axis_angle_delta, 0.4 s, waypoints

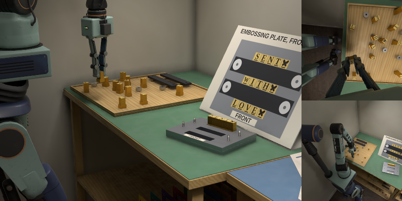R 323 101 112, 0 0 -100, 94 35 0, 15. Base. Camera -292 -1476 498, 44 85 -28, 89 -46 -2

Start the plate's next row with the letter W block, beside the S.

position: 3.0 -11.5 0.0; rotation: 0.01 0.00 1.00 43.2; gripper: 0.0
base: 0.0 0.0 0.0
